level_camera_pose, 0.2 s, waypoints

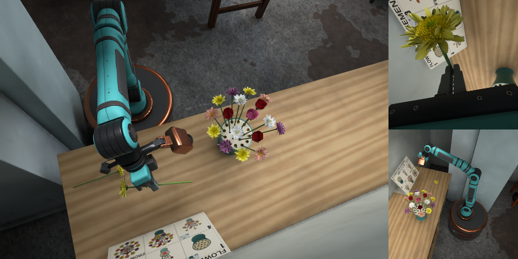R -36 773 121, 39 85 -36, -26 47 84, 4. Base. Camera 1968, 10 92 37, 99 -11 0
R491693280539585464474547584004 B500500500

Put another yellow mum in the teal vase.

R491693280539585464474547584006 B505524500
